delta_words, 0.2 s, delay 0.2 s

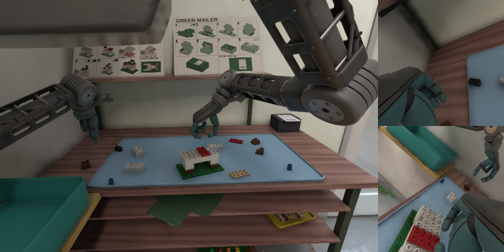R 50 282 643, 0 100 0, -98 0 -20, 11, tips 17 28 106, 18 66 107, 7 43 74, -10 40 66. L -363 272 660, 0 100 0, 49 0 -87, 43, tips 15 -18 124, 24 -76 126, 6 -76 125, -10 -40 66. Base. Camera 399, -1 34 94, 100 3 0

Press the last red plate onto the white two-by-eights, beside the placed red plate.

R right 33 down 2 away 39 cw 25 open 1t500500500i500499499m500500500r500500499 L right 0 open 1t500500500i500499500m500500500r500500500 B500500500
